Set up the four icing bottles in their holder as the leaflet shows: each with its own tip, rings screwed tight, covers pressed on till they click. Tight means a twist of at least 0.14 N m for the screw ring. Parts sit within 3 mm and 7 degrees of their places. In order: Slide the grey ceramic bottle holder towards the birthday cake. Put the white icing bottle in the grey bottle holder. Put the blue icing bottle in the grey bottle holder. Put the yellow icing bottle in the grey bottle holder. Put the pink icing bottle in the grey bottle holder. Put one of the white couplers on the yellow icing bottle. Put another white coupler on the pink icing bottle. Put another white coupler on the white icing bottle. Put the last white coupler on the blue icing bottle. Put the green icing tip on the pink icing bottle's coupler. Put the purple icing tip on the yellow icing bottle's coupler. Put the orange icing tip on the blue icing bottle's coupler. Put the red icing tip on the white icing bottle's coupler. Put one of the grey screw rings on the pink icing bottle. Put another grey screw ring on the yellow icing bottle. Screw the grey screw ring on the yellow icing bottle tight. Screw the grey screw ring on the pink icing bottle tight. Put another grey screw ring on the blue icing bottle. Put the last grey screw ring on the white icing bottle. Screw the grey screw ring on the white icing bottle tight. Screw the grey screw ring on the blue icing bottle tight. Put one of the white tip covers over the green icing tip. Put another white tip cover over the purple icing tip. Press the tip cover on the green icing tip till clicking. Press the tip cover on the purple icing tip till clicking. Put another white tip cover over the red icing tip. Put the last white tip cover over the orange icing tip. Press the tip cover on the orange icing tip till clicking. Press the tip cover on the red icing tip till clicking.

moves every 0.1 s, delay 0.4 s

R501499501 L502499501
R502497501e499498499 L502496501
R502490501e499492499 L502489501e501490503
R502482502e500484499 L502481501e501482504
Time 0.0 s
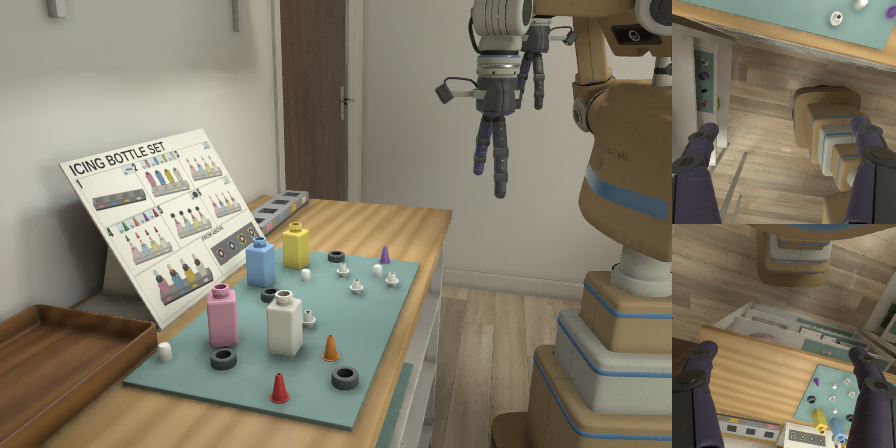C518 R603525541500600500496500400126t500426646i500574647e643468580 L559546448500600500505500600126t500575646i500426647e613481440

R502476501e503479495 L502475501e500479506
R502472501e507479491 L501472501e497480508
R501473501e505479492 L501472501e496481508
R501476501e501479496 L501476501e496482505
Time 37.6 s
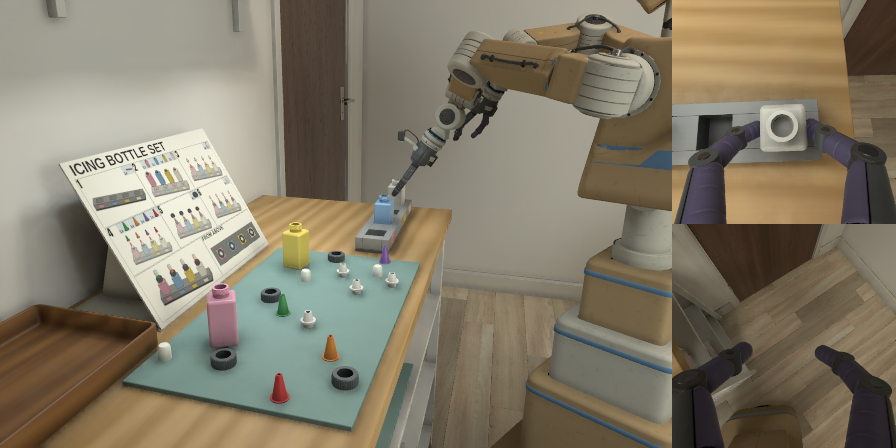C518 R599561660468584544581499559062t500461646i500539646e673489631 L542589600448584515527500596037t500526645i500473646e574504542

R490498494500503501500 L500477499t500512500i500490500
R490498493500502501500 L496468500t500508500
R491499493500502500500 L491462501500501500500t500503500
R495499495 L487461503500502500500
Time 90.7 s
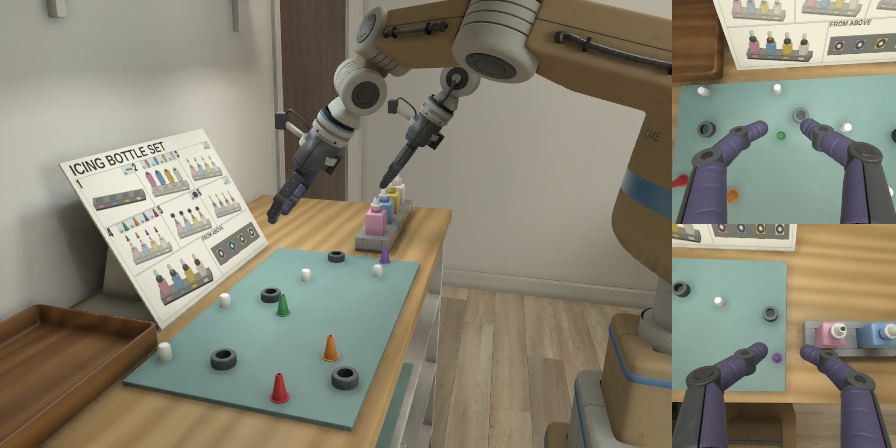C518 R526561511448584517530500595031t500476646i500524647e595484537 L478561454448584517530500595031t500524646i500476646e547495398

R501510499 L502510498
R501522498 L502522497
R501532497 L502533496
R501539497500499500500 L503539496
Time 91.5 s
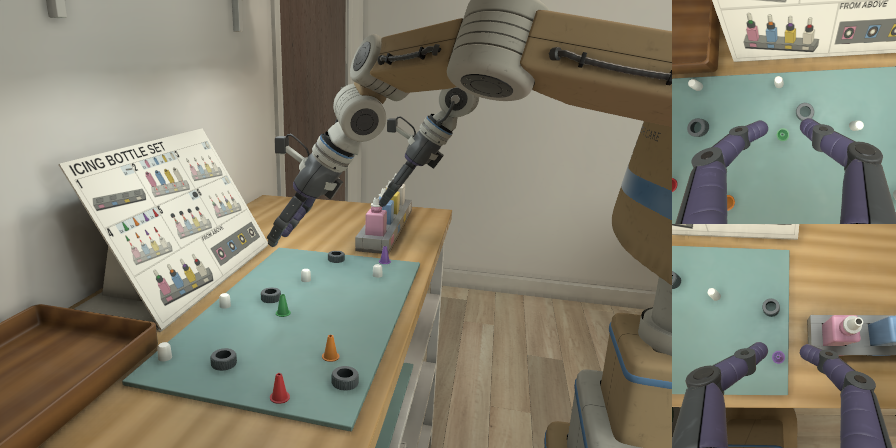C518 R526575510448584517530500595031t500476646i500524647e592493537 L478575452448584516530500595031t500524646i500476646e544502397

R502513499 L502513498
hold
L502498499
hold
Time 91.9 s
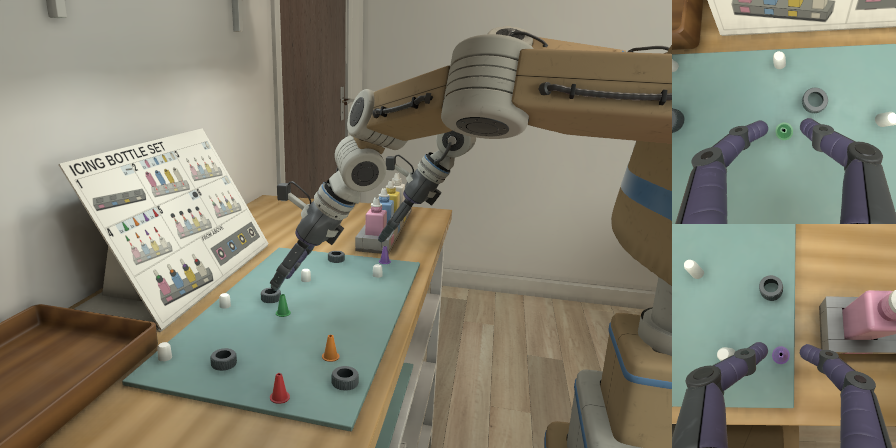C518 R526591509448584517530500595031t500476646i500524647e588503535 L479591451448584516529500596031t500524646i500476646e543512398

hold
hold
R500498499
R499498498 L501498499
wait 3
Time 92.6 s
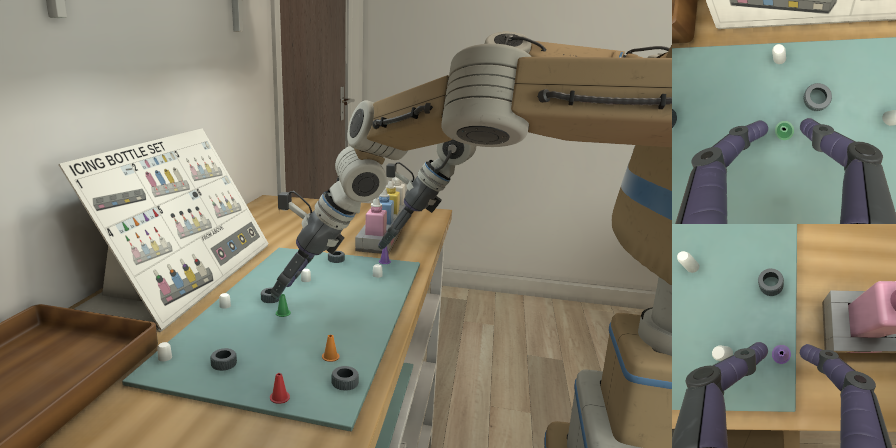C518 R526592509448584517530500595031t500476646i500524647e588504535 L479592451448584516529500596031t500524646i500476646e543512397

R503516500499499500500t500511500i500489500 L502515499t500489500i500511500
R504530500t500504499i500495499 L503530499t500497499i500504499
R502522500t500504500i500496500 L502523499t500497500i500503500
R501506500t500502500i500498500 Lt500496500i500504500
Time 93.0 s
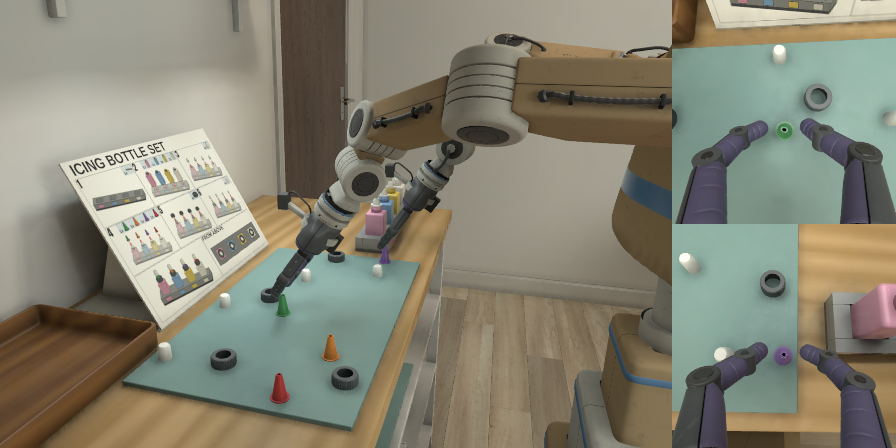C518 R526592509448584516530500595031t500476646i500524647e588504535 L479592451448584516529500596031t500524646i500476646e543512397

Rt500506498i500494498 Lt500496501i500503501
Rt500504500i500496500 Lt500496500i500504500
Rt500502499i500496499 Lt500498499i500503499
Rt500503499i500494498 Lt500496498i500506498
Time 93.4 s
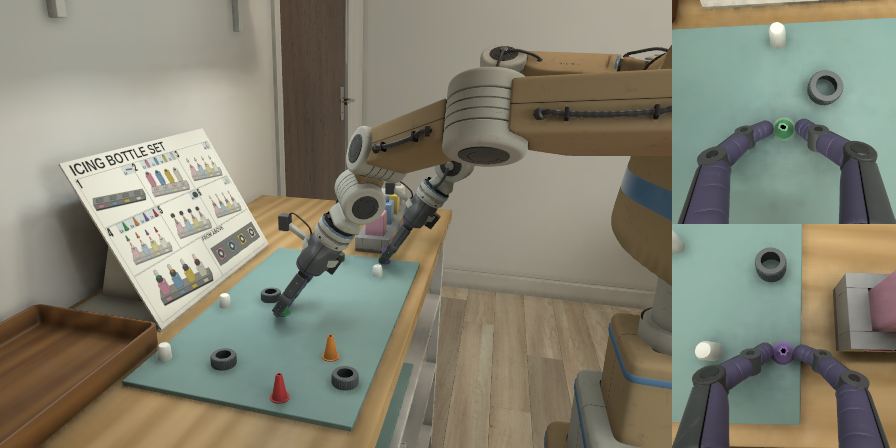C518 R526601509448584515529500596018t500482646i500517647e588510535 L479601451448584516529500596019t500518646i500482646e544518399

hold
Rt500504499i500494498 Lt500496499i500507498
hold
Li500506498
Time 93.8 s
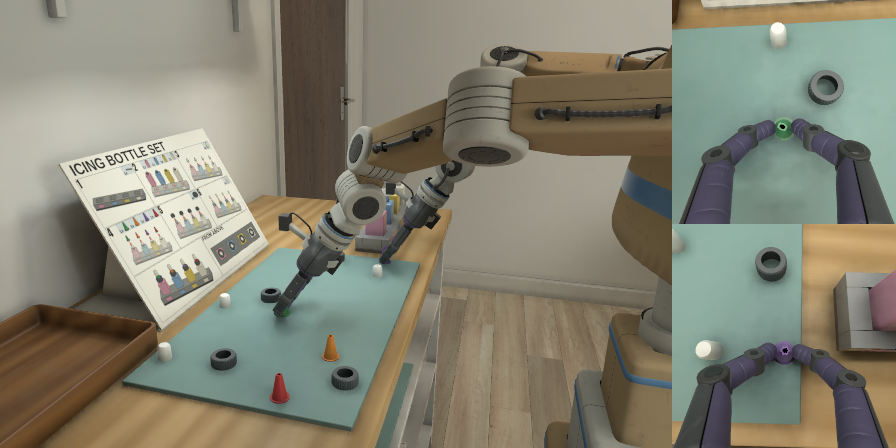C518 R526601509448584515529501596013t500485646i500515646e588510535 L479601451448584516529500596014t500515646i500485646e544518399

R501496500 L502496499
R501485500 L502485500
R498472500 L503473501500501500500
R488462501500498500500 L509463507500505500500
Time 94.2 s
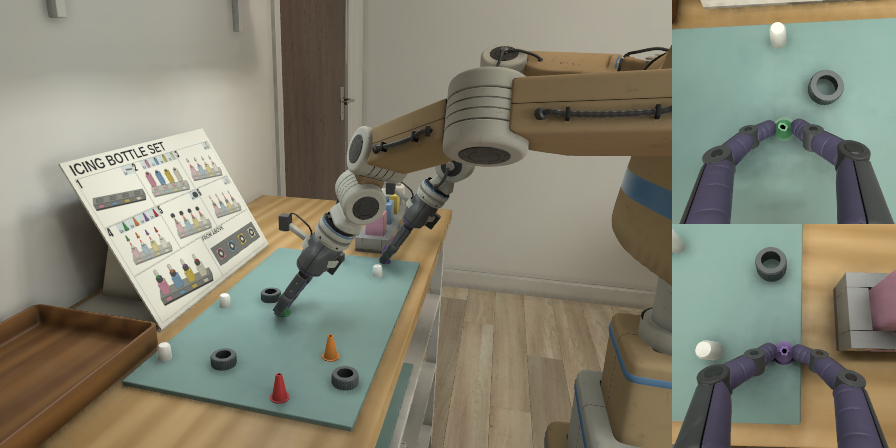C518 R526601509448584515529501596012t500485646i500514646e588510535 L479601451448584516529500596013t500515646i500485646e544518399

R476457502500495500500 L515457514500510499500
R469456503501494500500 L519455519500512499500
R467458503500494500500 L521458521499513500500
R466458504500494500500 L521459522499514500500
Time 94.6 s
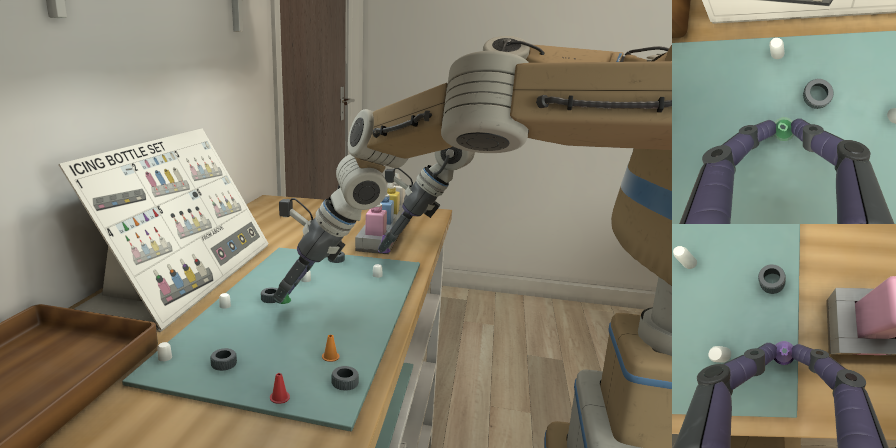C518 R524591509447584515528501596012t500485646i500514646e589504536 L480591453448584518532500595013t500514646i500485646e543511397

R467459504500495500500 L520459522500513499500
R473465503500495500500 L518465518500511499500
R479473502501496501500 L514473513500509500500
R489484501 L508484507500505500500
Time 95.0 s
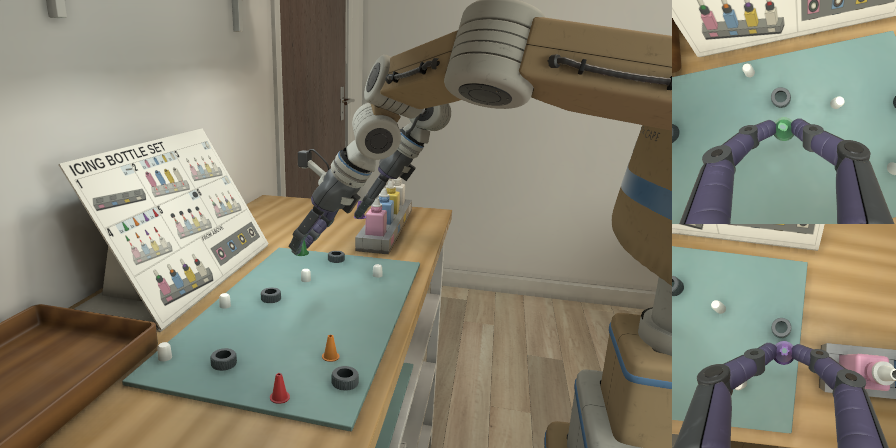C518 R507570511447584510518500598012t500485646i500514646e589495533 L490570463453584528552501585013t500514646i500485646e545498396

R498494500
hold
L502499500
hold
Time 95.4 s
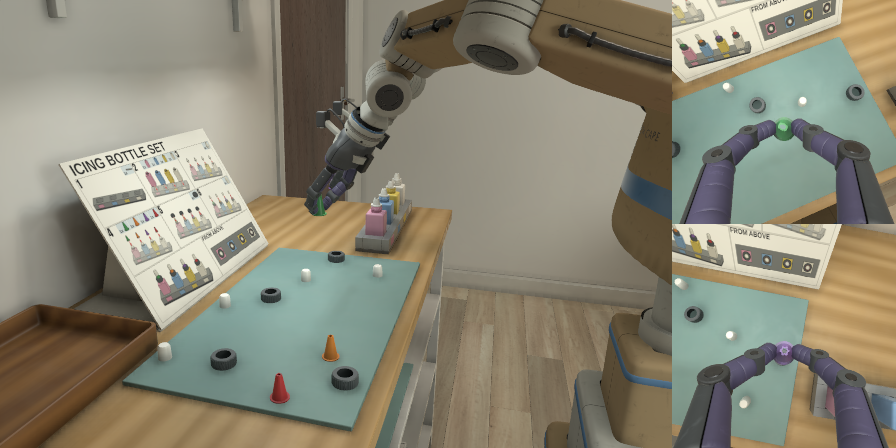C518 R499561512446584508513500599012t500485646i500514646e588492526 L494561468457584533561501579013t500514646i500485646e547492396

hold
R502500500
R503500500
hold
hold
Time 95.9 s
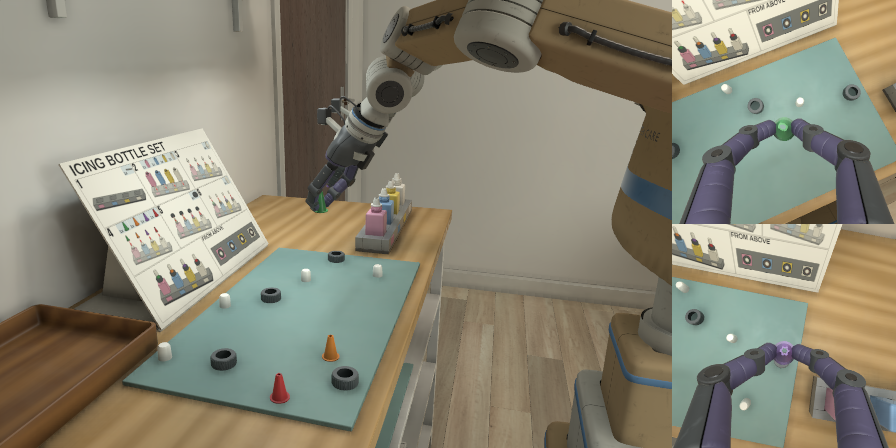C518 R499561512446584508514499599012t500485646i500514646e588492526 L494561469457584533561500579013t500514646i500485646e547492397

hold
B500497499
B499487494
B497473487
R503499504499500500500 B495460481
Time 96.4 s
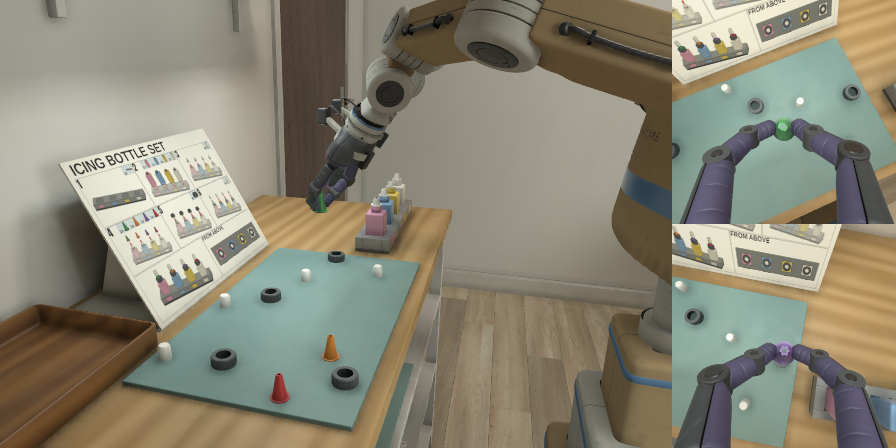C518 R499561512446584508514499599012t500485646i500514646e588492526 L494561469457584533561500579013t500514646i500485646e547492396

R504499505 B495451477
B494443473
B493442472
B493444473
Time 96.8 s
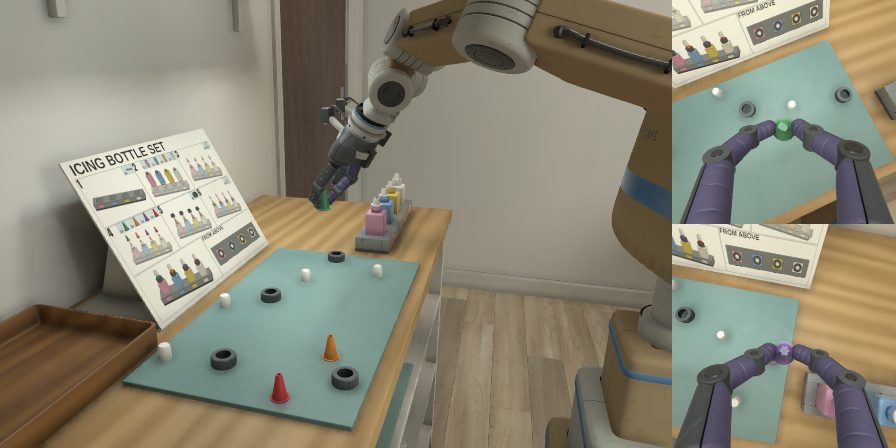C518 R504561523446584510516499599012t500485646i500514646e596492538 L498561479458584534563500578013t500514646i500485646e550492410

B494448475
B495456479
B497468484
B498483492
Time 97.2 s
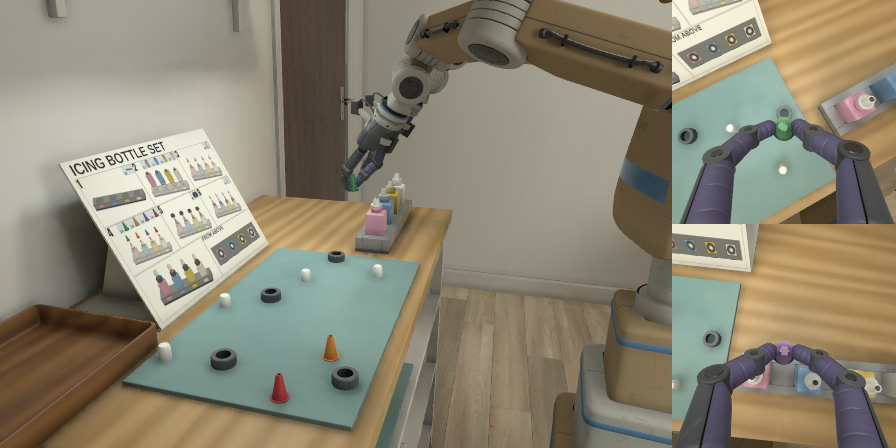C518 R522562556447584513524500597012t500485646i500514646e614492563 L513561513461584537569500572013t500514646i500485646e558492439

hold
hold
hold
hold
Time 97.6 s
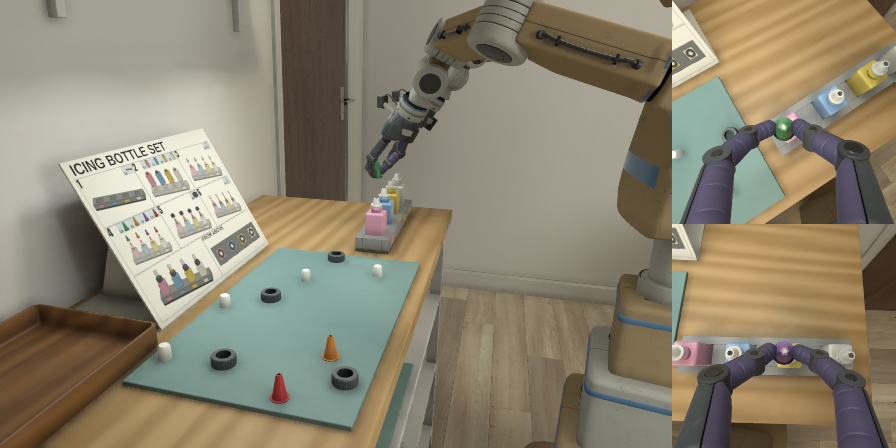C518 R536561579448584516529500596012t500485646i500514646e626492577 L524561537463584539573501568013t500514646i500485646e564492456

hold
hold
hold
R499508499 L498509498
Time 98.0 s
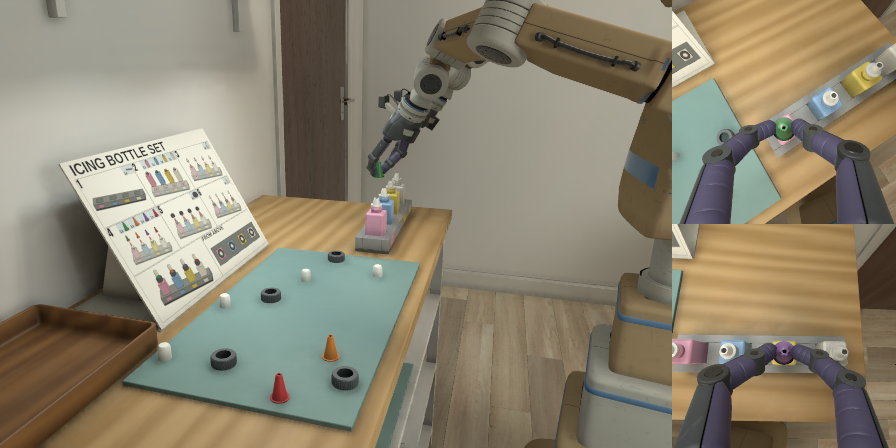C518 R537562578448584516530500596012t500485646i500514646e626492578 L524561536463584539573500568013t500514646i500485646e565492457

R497519499 L497519499501500500500
R497524499 L497523499
R500522500 L499523498
R502517499 L502518499
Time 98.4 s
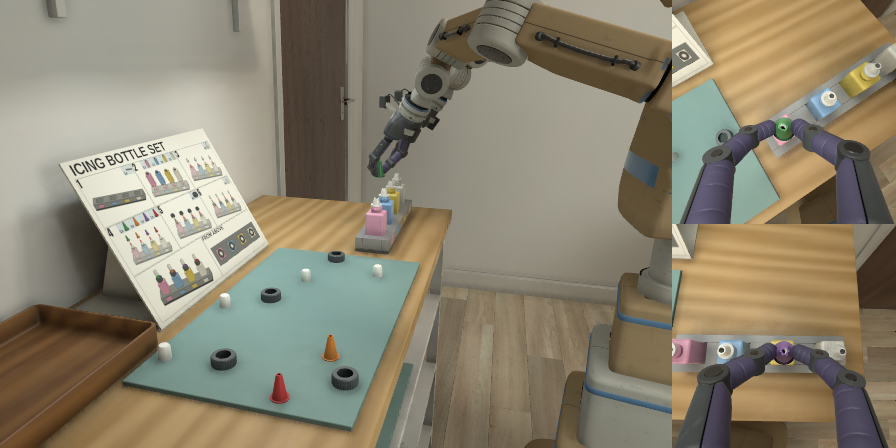C518 R536562578448584516530500596012t500485646i500514646e626493577 L524562536463584540573500568013t500514646i500485646e564493457

R503513500 L502513499
R502511499 L502511499
R502509499 L501509499
R502504500 L501504499
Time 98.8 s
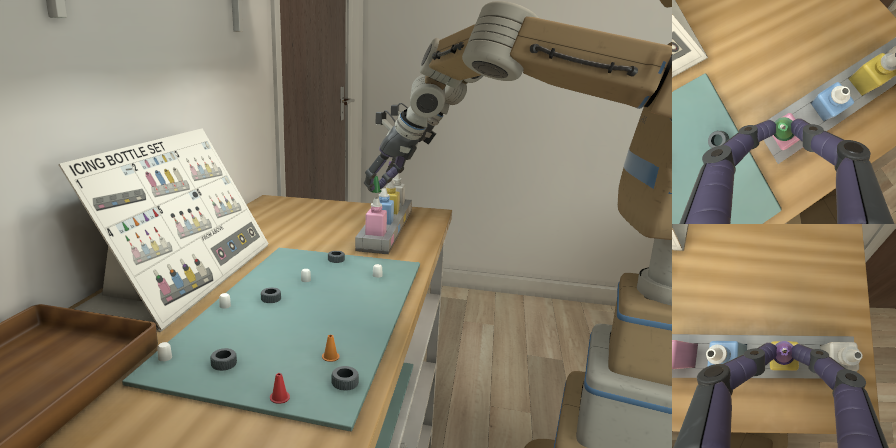C518 R535572578448584516530500596012t500485646i500514646e624499577 L523572536463584540573500568013t500514646i500485646e562499457

hold
R502499499
hold
hold
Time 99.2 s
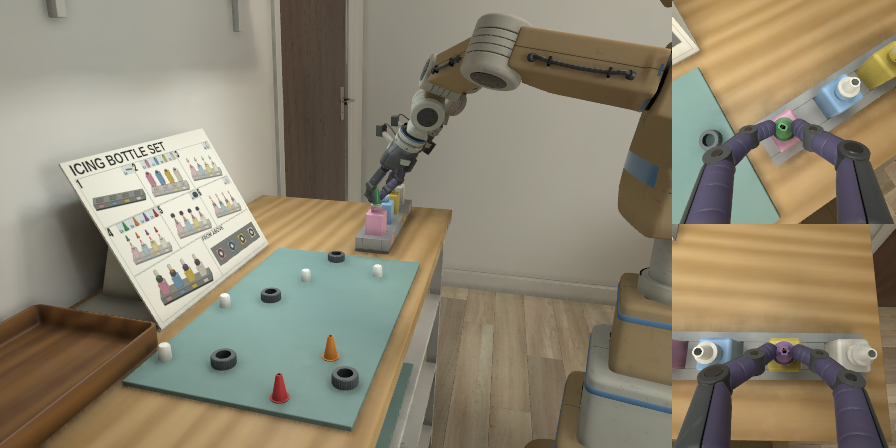C518 R535577578448584516530500596012t500485646i500514646e623502578 L523577536463584540573500568013t500514646i500485646e562501457

hold
R502498500 L501499500
hold
L502499500
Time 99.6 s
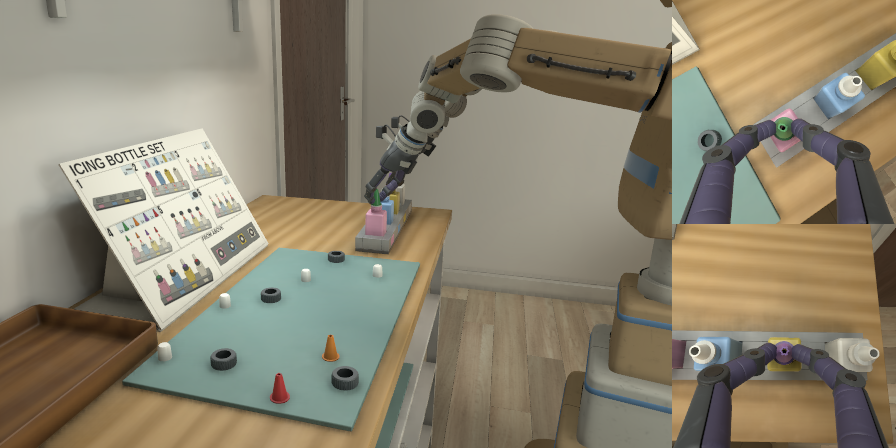C518 R535577578448584516530500596012t500485646i500514646e623502578 L523577536463584540573500568013t500514646i500485646e562501457

hold
hold
hold
hold
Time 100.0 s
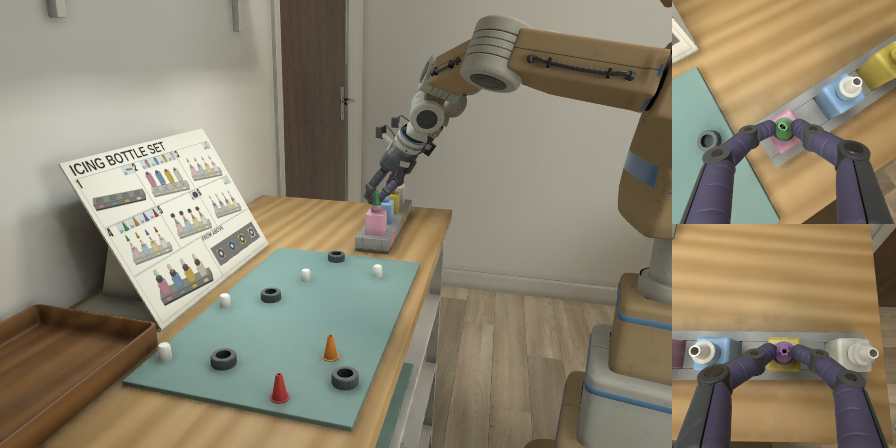C518 R535577579448584516530500596012t500485646i500514646e623502578 L523577536463584540573500568013t500514646i500485646e562501457

hold
R502498500t500503499i500497499 L501498499t500497499i500504499
R502497500t500501500i500499500 L501497499t500499500i500501500
Rt500498500i500502500 Lt500502500i500498500
R501496499t500496500i500504500 L502496499t500504500i500496500
R501485499500499501500t500492500i500508500 L502488499t500509500i500492500
R501473498501497502500t500493500 L501478498i500493500
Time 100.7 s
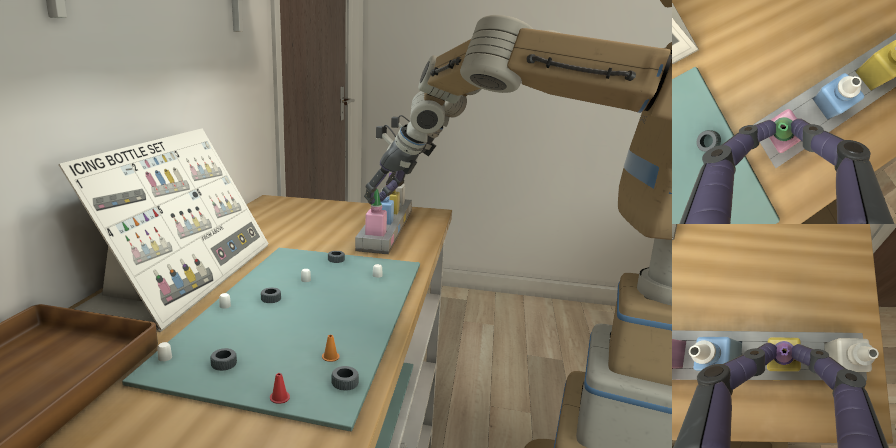C518 R535577579448584516530500596013t500485646i500515646e624502578 L523577536463584540573500568013t500515646i500485647e562501457

R498472497501492505500 L499470491
R495478494501486508500t500498500 L496468482
R493483494501484510500 L492476471
R493486494501484510500 L490486464
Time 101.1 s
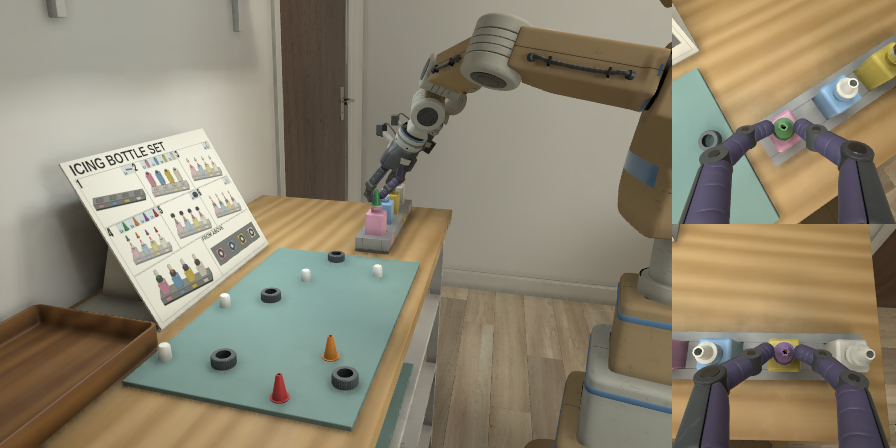C518 R535571578447583515528500596027t500478646i500521646e625498579 L523572536463584540573500568028t500523646i500478647e562498457

R494490494501486508500 L491492466
R496493496500489506500 L494495474
R499496498499494504500 L497496485499501500500
L500498495
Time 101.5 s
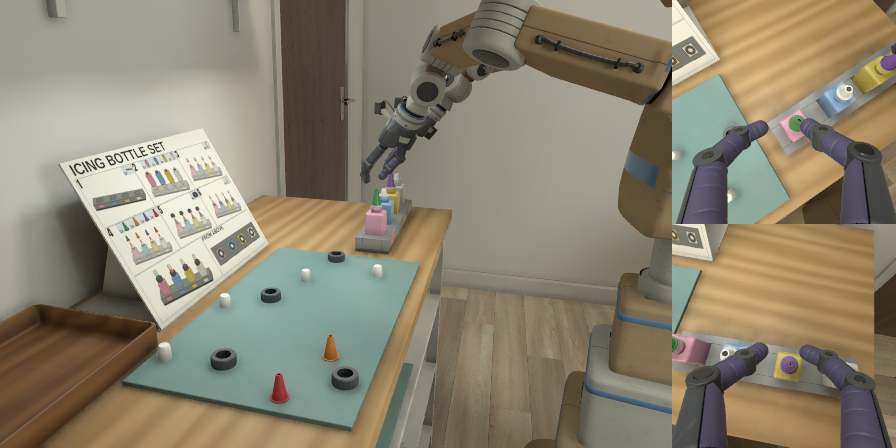C518 R531563576434575504506500600031t500476646i500523646e630495586 L520562525463584540573500568031t500524646i500477647e560492445

hold
R502498500
hold
B500507507
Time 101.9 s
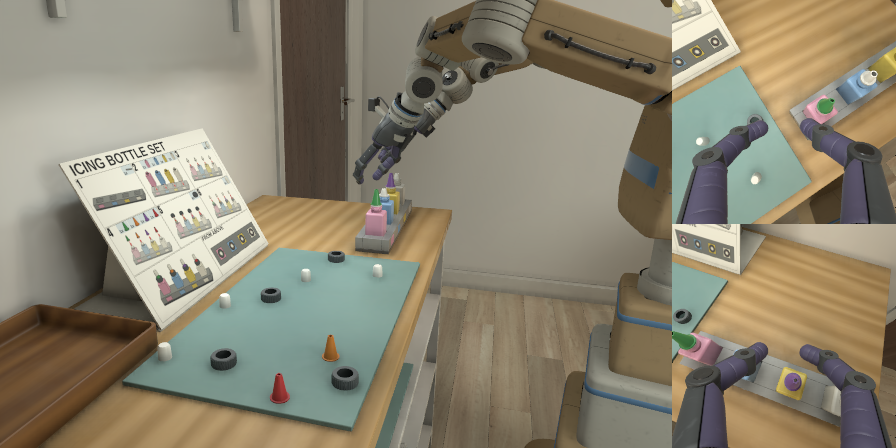C518 R530562574430571497496500600031t500476646i500523646e632496590 L517561518463584540574500567031t500524646i500476647e558490438

B500520520
B500534534
B499546546
B499555554
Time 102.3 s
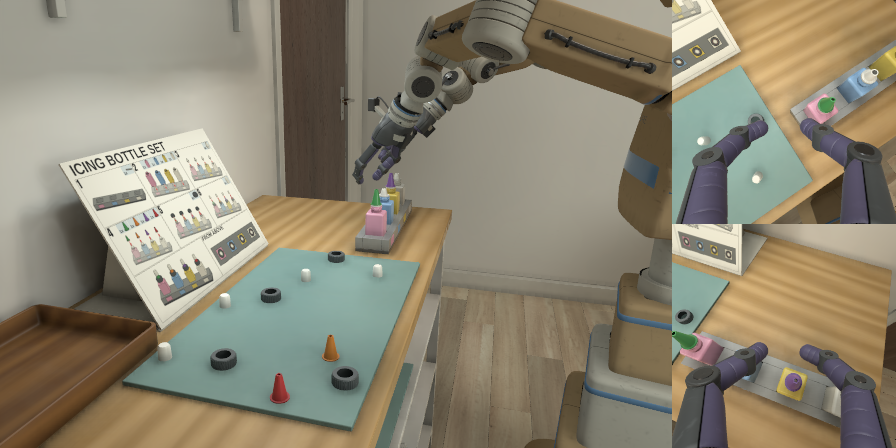C518 R529561573429571496495501600031t500476646i500523647e631496589 L517561516463584539573501568031t500524646i500476647e558490436

B499559558
R502498502 B498558558
B498557556
B499548548
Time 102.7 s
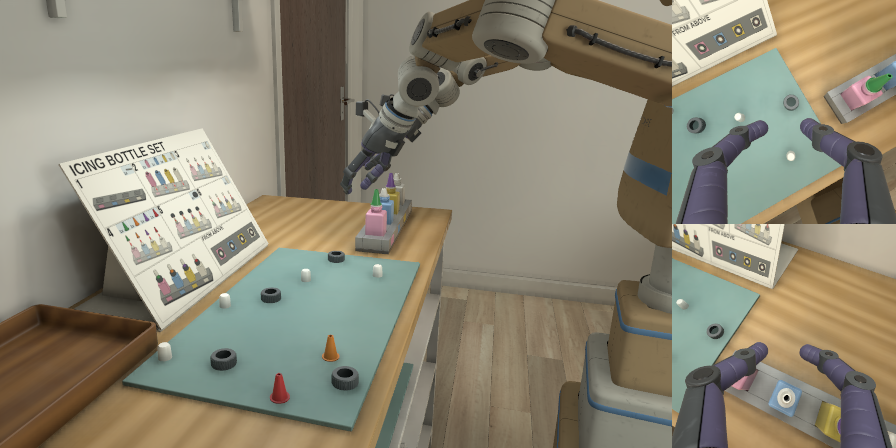C518 R510561536431571487482500598031t500476646i500523647e609496566 L505561479458584534564500577031t500524646i500476647e557491405

B500537538
B500526525
B500512511
hold
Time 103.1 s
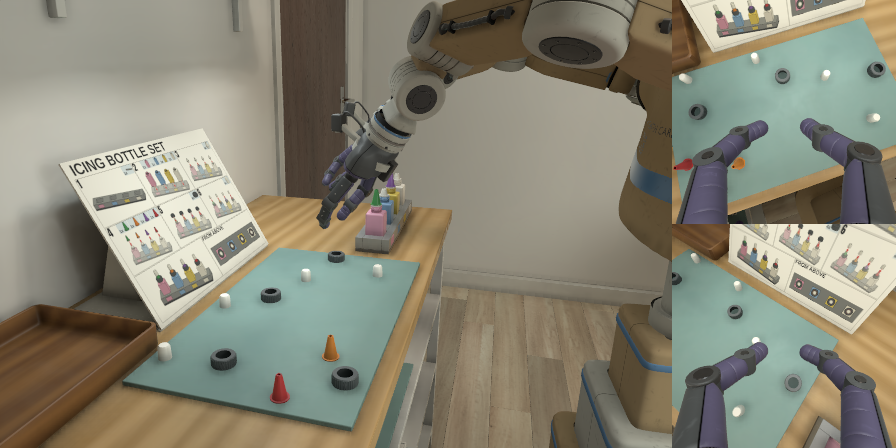C518 R495561494433571477468500595031t500476646i500523647e587496535 L499561436453584528552500586031t500524646i500476647e561490368

hold
hold
hold
hold
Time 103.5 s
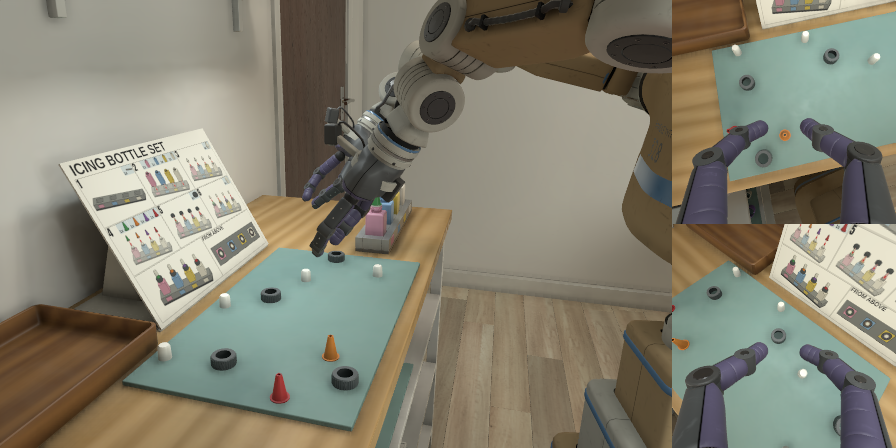C518 R490561475435571473462500592031t500476646i500523647e581496526 L498561418452584525546500589031t500524646i500476647e564490358

hold
hold
L502510500
L502522499
